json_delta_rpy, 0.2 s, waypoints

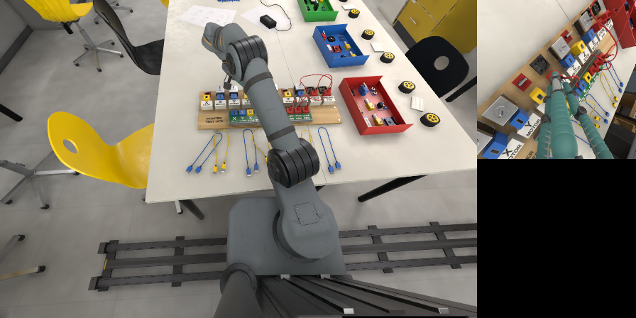R 671 83 74, 7 -56 -83, 10 -82 56, 28. Base. Head 0 63. Camera 3 169 699, 45 0 -89, 0 -100 0

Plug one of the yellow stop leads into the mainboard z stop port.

{"arm": {"position": {"x": -3.0, "y": 13.0, "z": 23.0}, "rotation": {"roll": 2.5, "pitch": 0.5, "yaw": 2.0}}}
